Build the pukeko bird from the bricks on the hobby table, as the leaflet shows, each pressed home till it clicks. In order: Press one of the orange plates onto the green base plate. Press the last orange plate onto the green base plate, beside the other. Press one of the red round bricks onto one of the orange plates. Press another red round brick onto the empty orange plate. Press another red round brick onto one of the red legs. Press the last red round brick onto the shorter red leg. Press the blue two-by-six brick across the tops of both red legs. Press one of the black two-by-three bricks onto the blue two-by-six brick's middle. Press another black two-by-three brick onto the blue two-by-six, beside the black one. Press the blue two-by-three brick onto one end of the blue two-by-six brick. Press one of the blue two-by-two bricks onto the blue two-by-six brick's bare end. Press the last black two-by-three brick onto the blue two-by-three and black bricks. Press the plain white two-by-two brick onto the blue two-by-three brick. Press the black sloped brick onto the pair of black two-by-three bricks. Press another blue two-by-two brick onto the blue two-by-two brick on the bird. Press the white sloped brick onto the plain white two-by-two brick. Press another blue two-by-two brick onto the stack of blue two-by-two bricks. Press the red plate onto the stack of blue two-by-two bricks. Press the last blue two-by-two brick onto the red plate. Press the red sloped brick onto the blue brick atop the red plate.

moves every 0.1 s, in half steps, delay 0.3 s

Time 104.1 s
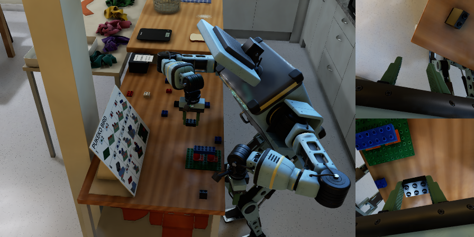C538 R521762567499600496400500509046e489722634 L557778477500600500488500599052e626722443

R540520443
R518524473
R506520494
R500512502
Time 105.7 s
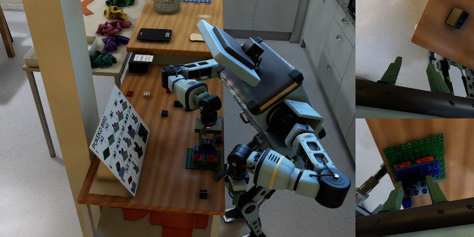C538 R535770547501600501400501509046e495724611 L557778477500600500488500599052e626722443

R500504500
R500504500
hold
hold
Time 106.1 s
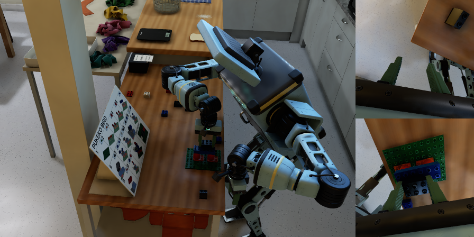C538 R535771546501600501400501509046e495725611 L557778477500600500488500599052e626722443

R500510500
R500516500
R500516500
hold
R500506500
R500500500
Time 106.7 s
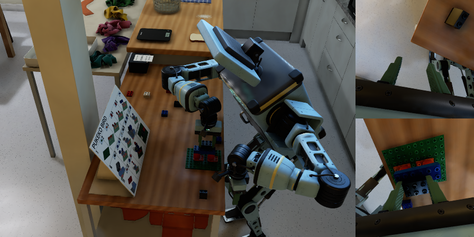C538 R535772546501600501400501509046e495725611 L557778477500600500488500599052e626722443

R500498500
hold
hold
hold
R500500500500500500519
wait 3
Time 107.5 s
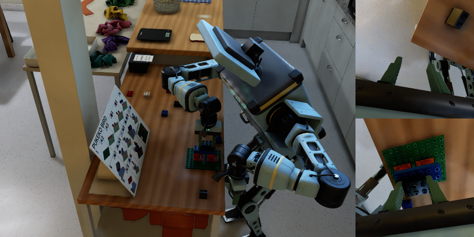C538 R535772546501600501400501509046e495726611 L557778477500600500488500599052e626722443

R500496500
R500484500
R496470504
R478462529
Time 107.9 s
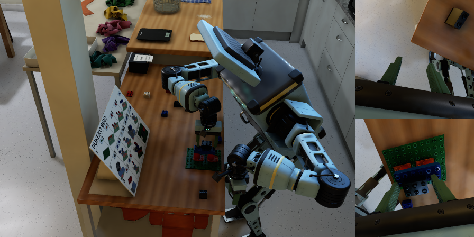C538 R535772546501600501400501509065e495725611 L557778477500600500488500599052e626722443

R456464557
R439476578
R429488585500500500503
R423496585e481502607
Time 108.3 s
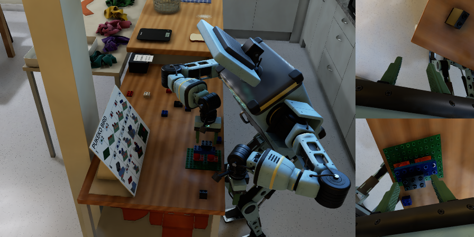C538 R533767548501600501400501509065e494723613 L557778477500600500488500599052e626722443

R419500583e489504607
R419502581e497508602
R415504580e503512602
R413506574e508510594
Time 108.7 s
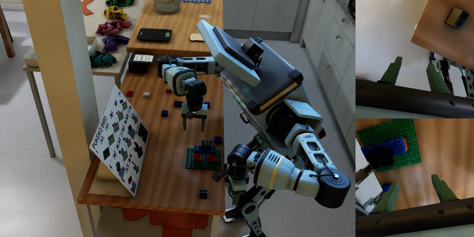C538 R519763566501600500400501509068e488723635 L557778477500600500488500599052e626722443

R410508572e513506581
R410510570
R408510568
R406512564
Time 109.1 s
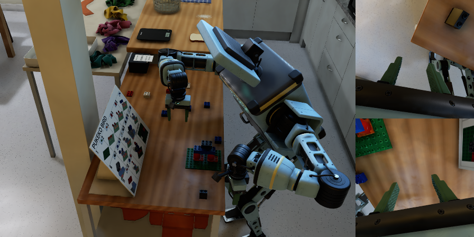C538 R498764585501600500400501509068e490725661 L557778477500600500488500599052e626722443

R404512562
R404514560
R403516556
R401518551502498502500
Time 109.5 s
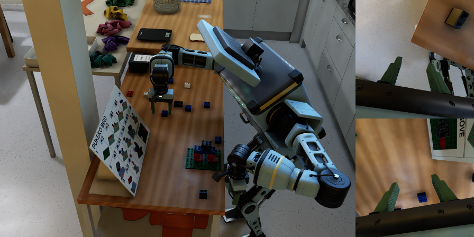C538 R478766599501600500400501509068e493728674 L557778477500600500488500599052e626722443

R401522549e500500500
R401526545500500502500e495498490
R400530541
R408538532
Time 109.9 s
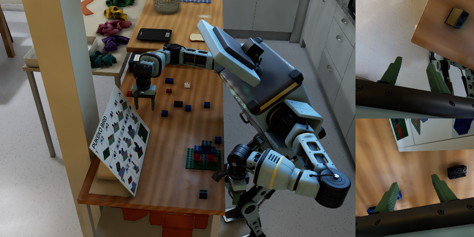C538 R457770611501600500400501508068e494729676 L557778477500600500488500599052e626722443

R425544523
R455540511
R482532501
R498518496 L500500500
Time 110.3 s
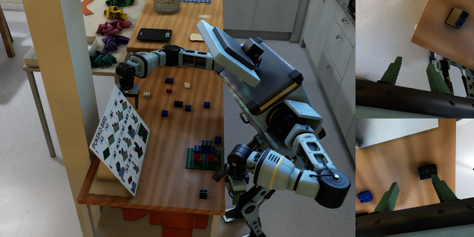C538 R439776619501600500400501509068e493730672 L557778477500600500488500599052e626723443

hold
hold
hold
hold
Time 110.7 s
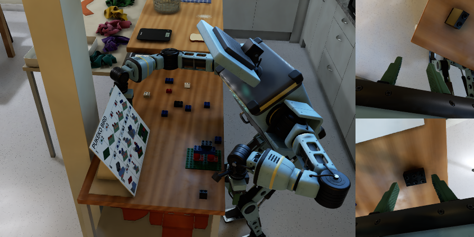C538 R433783620501600500400501508068e492733669 L557778477500600500488500599052e626723443

R498516502
R498532506
R498536506
R500526502
R500514498
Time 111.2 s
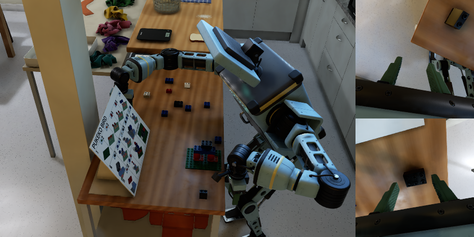C538 R433785620500600500400500508068e492734669 L557778477500600500488500599052e625723443

hold
hold
R500500500500500500460
R500500500500500500460
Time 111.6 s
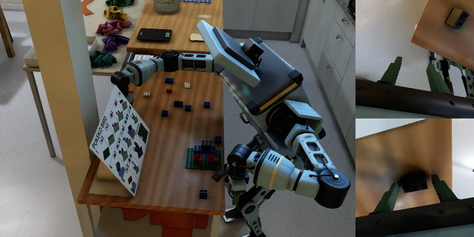C538 R433790621500600500400500509068e492736669 L557778477500600500488500599052e625723443

R500500500500500500460
R500500500500500500460
R500500500500500500490
R500500500500500500490
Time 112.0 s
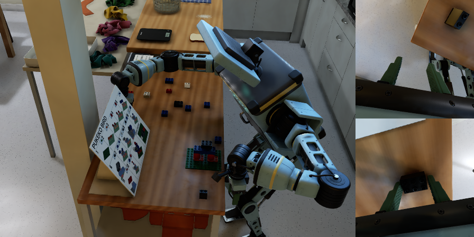C538 R433790621500600500400500509047e492736669 L557778477500600500488500599052e625723443

R500500500500500500490
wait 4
R502484500
R508468499
R531452490
R561448476500498500500e508476528
R582454465500494500500e510480529
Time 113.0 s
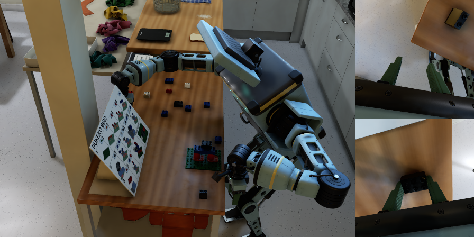C538 R433789621500600500400500508046e492735669 L556778477500600500488500599052e625723443

R593462458500494500500e507488522
R593472452500494498500e505494512
R593476446500494498500e498492496
R592478440500494498500e493492484
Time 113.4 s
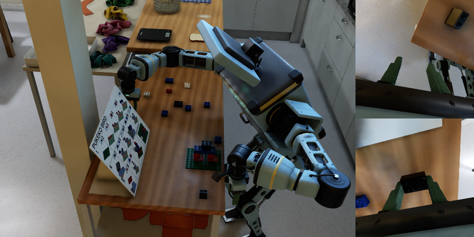C538 R444778616499600500400499507046e494731675 L557778477500600500488500599052e625722443

R590480438500492498500e490494477
R588482432500492498500e488494467
R584484428498494500500
R581486425500494500500
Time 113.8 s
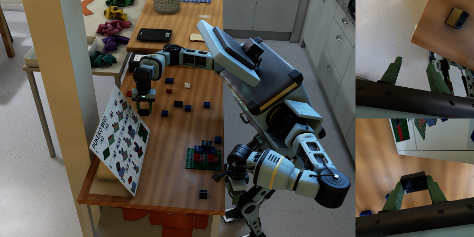C538 R467772604500600500400500502046e493729674 L557778477500600500488500599052e625723443

R579486423500494498500
R575486419500494498500
R571488417498494500500e489488417
R567490414498494500500e492482412
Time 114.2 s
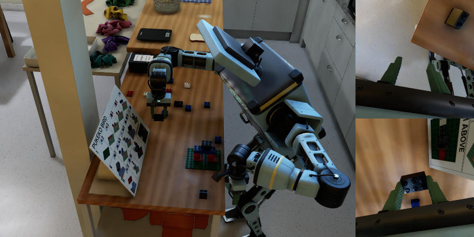C538 R482769591499600500400499497046e491728665 L557778477500600500488500599052e625722443

R562490412500494500500e498488404
R555490416500492500500e504490406
R547492423
R530496444498496500500
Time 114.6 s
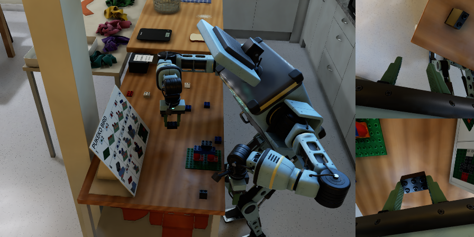C538 R498767573500600500400500493046e488726647 L556778477500600500488500599052e625722443

R518498467498496500500
R507498486500496500500
R502500496500498500500
hold
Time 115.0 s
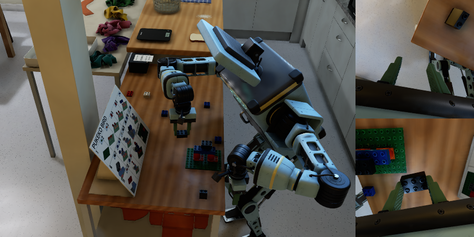C538 R508765557500600500401500488046e489724630 L557778477500600500488500599052e625722443

hold
B500501499
B497505489
B493513472
B488521454
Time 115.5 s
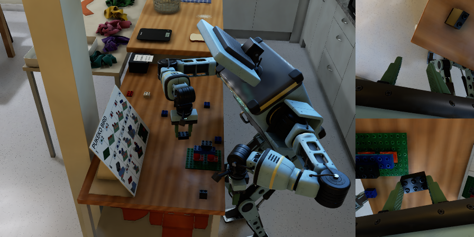C538 R509765555500600500401500487046e490724628 L557778477500600500488500599052e625722443

B486525444
B486526443
B488522452
B492515468
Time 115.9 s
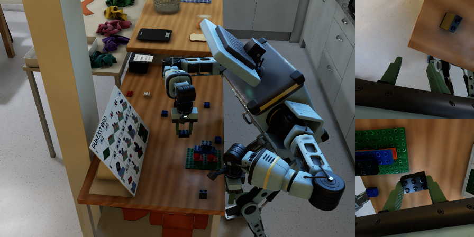C538 R511765560500600500400500496046e501724636 L551778479500600500498500600052e614722437

B497506486
hold
hold
hold
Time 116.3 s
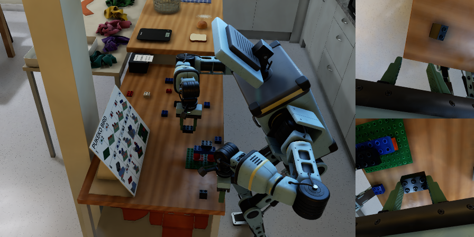C538 R515765566500600500400500508046e512724642 L545778480500600500510500600052e605722432

hold
hold
hold
R507492491
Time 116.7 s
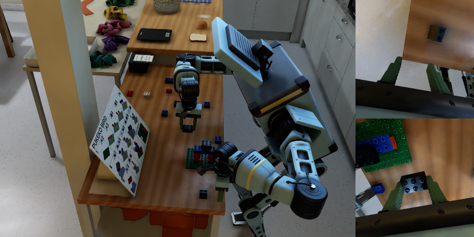C538 R515765567500600500400500509046e512724642 L544778481500600500510500599052e604722432

R517482477e501474480
R531470458e504454462
R542462443e508452439
R552462431500500498500 Le500498500
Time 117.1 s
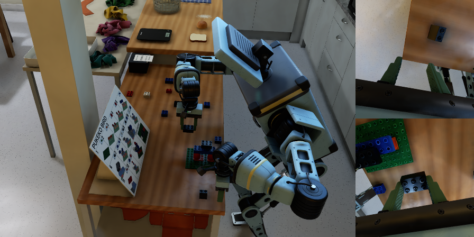C538 R516763564500600500400500509046e512722640 L544778481500600500510500599052e604722432

R555472426
R557496426
R552514431e519496425
R535548454e511512455
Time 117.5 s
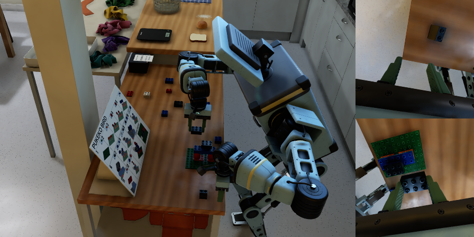C538 R525757553501600501400501509046e513715629 L544778481500600500510500599052e604721432

R519564477e503530480
R506558494e498532496
R502536498
R500516500
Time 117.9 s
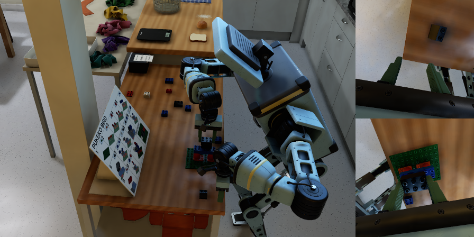C538 R535764540501600501400501509046e517718614 L544778480500600500510500599052e604722432

hold
hold
hold
R498504502
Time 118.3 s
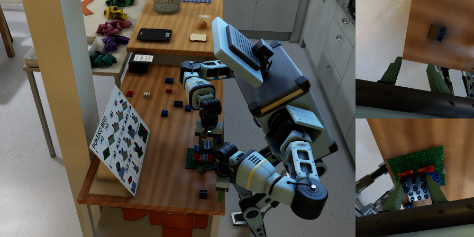C538 R535769540501600500400501509046e516720614 L544778481500600500510500599052e604722432

R498508504
R500510504
R500508502
R500506502
R500506502
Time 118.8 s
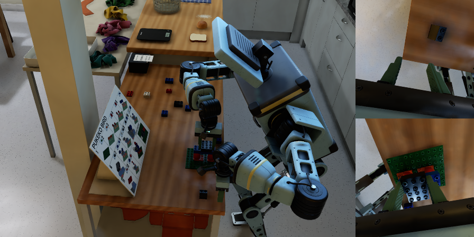C538 R535770540501600500400501509046e516721614 L544778481500600500510500599052e604722432

hold
R500504500
hold
R500504500
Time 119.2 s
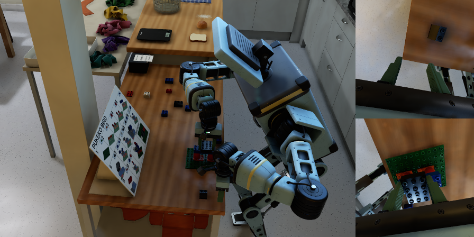C538 R535772541501600500400501509046e516722615 L544778481500600500510500599052e604722432

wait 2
R500512500502500500500
R500518500
R500518500
hold
R500508502
R500502502
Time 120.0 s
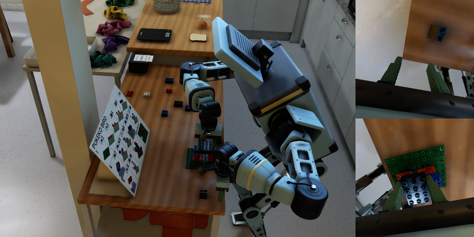C538 R535772541501600501400501509046e516722614 L544778481500600500510500599052e604722432

hold
R500500500
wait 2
R500500500500500500519
hold
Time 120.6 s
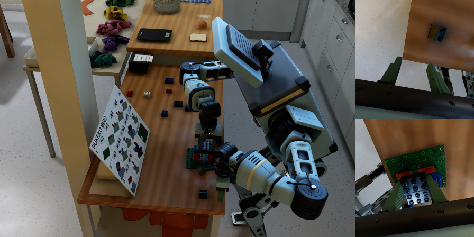C538 R535772541501600501400501509046e516722615 L544778481500600500510500599052e604722432

hold
hold
R500492500 L500494500
R500478500 L500484502
R495462516500496500500 L501468510
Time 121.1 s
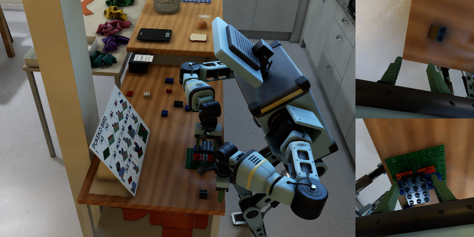C538 R535772541501600501400501509065e516722615 L544778481500600500510500599052e604722432

R487452545500492500500 L503452520
R479458574500484500500 L504448536
R476472594500476500500 L504452554
R473484604500472500500e487498603 L504462564
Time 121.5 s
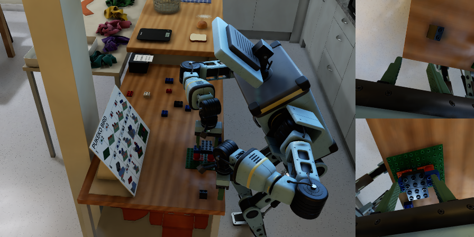C538 R534767543501600501400501507065e515719619 L544773482500600500510500599052e603720432

R473492606502472498500e493500607 L505472570e445462516
R473496606502470498487e501506608 L507482574e439456524
R473498604500470500500 L507488574
R471500606500472500500 L507494576
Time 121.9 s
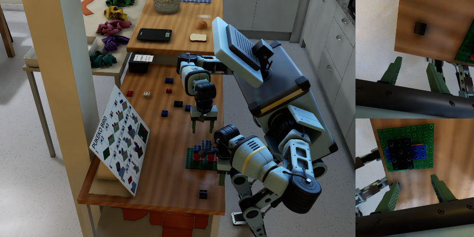C538 R530761560500600500400500492065e512718634 L545764492500600500510500599052e596716434

R471502606502472500500 L505498576
R471504608502470500500 L505502576
R473504606502470500500 L505504574
R473506606502472500500e549510603 L505506576500500500500e431466555
